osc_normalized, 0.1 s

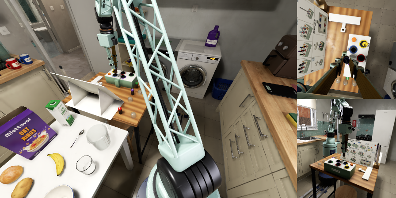R 863 -261 205, -3 1 -100, 42 -91 -2, 24. Base. Camera 39 152 659, 52 -51 -69, -70 -71 0

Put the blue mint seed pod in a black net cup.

[0.082, -0.022, -0.039, 0.000, 0.000, 0.000, 0.77, 0.000, 0.000, 0.000]
